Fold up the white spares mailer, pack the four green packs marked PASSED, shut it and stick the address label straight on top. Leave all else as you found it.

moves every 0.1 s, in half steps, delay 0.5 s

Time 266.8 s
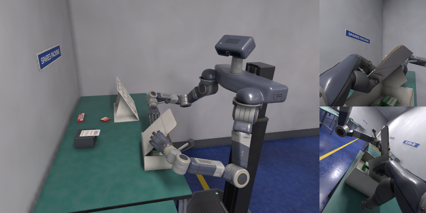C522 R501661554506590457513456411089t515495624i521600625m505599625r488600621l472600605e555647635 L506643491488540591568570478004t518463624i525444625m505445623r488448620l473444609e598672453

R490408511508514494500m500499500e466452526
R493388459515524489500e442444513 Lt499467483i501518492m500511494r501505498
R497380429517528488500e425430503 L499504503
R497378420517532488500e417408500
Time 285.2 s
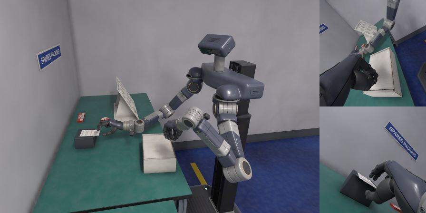C522 R414665543417554489447416493036t515521624i523572626m506573625r490540566l478539560e519658613 L524635477490598519545521413000t514457623i521449626m504449625r487449621l472447609e588647431

Rt500504500i500495500m500495500
Rt500505500i500494500
Rt500505500i500494500m500495500
Rt500504500i500493500m500495500
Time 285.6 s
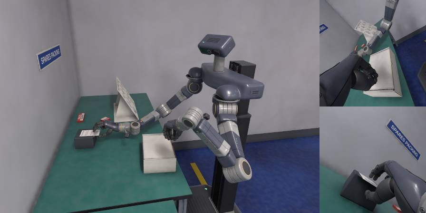C522 R408666541416553489447415493036t515521624i523572626m506573625r490540566l478539560e514655610 L524635476490598519545521413000t514457623i521448626m504449625r487449621l472447609e588647431

Rt500504500i500494500m500495500 Li500502499
Rt500504500i500493500m500495500
Rt500504500i500493500m500494500
Rt500504500i500493500m500495500
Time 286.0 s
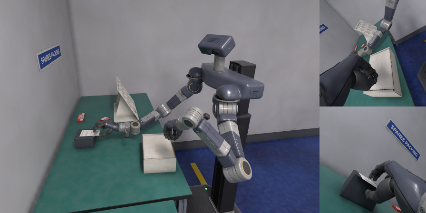C522 R408666541416553489447415493029t515524624i523568626m506569626r490540566l478539560e514655611 L524635477490598519545521413000t514457623i521448626m504449625r487449621l472447609e588647431

Rt500505500i500498499m500494500
Rt500505500m500494500
Rt500505500m500494500
Rt500505500m500499499
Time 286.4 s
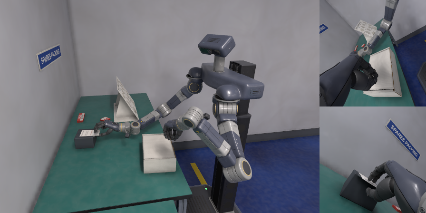C522 R408666541416553489447415493018t515529624i523561626m506563626r490540566l478539560e514655611 L524635477490598519545521413000t514457623i522448626m504449625r487449621l472447609e588647431

Rt500505500
Rt500505500
Rt500502499i500499500m500495499
Rt501507497i499496499m500492498r500500498l501500498
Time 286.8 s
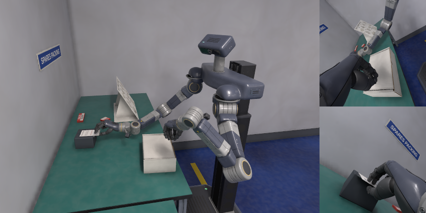C522 R408666542416553489448415494008t515534624i524558626m506558626r490540566l478539560e514655611 L524635477490598519545521413000t514457623i522448626m504449625r487449621l472447609e588647431

Rt501511495i499493498m499490496r500500497
Rt501512495i499493497m499489495l501500497
R500502500t501509497r500500497
R498492501r500500497l501500498
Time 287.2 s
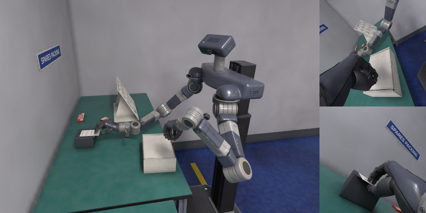C522 R408666542416553489448415493004t515539625i524558625m506558626r490540566l478539560e514655611 L524635477490598519545521413000t514457623i522448626m504449625r487449621l472447609e588647431

R496480500r500500497l500500498
R494470501r500500497l500500498
R493466499t501508497r500500497l500500498
R491462500l500501498
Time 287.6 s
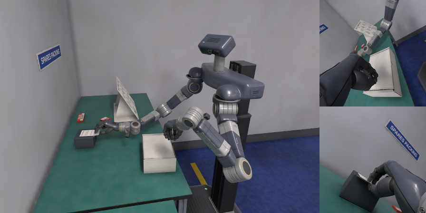C522 R408666542416553489448415494000t515542623i524556625m506557626r490540564l479539558e514655611 L524635477490598519545521413000t514457623i522448626m504449625r487449621l472447609e588647431

R489458500r500501497l500501498
R491456500l500501498
R494452501
R498446501501500497500e481476506
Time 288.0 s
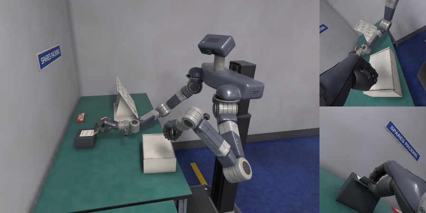C522 R407662541416553489447415493000t515543623i524554624m506554625r490540561l479540555e513654611 L524635477490598519545521413000t514457623i522448626m504449625r487449621l472447609e588647431

R505444502i499495499m500494497r499501499l500501499e483476512
R528448505501500497500e497488519
R553452507e511500524
R575458497499498498500t500509497i499494498m499493497r500502499e516508521
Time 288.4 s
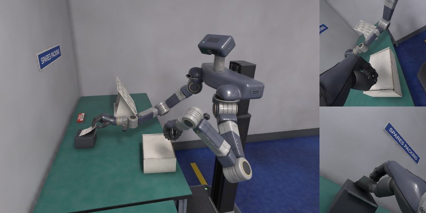C522 R405654541416553489447415493000t515543623i524554624m506554625r490541557l479541552e511652611 L524635476490598519545521413000t514457623i522448626m504449625r487449621l472447609e588647431

R586466481500494496500e516512515
R593476458500490496500e511514500
R597486439501488497500e504512485
R600490429501486497500e500510476
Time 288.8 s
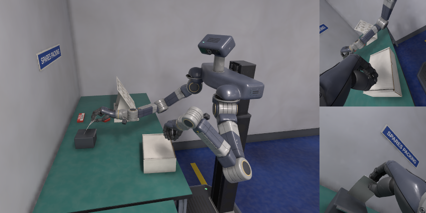C522 R407642541417555490446416493000t516543623i524554625m507554625r490541556l478542551e508648613 L524635476490598519545521413000t514457623i522448626m504449625r487449621l472447609e588647431

R601492426501486497500e497510469
R600490429501486497500e495508460
R598490430501486497500e493504455
R598490430501486497500e490502449
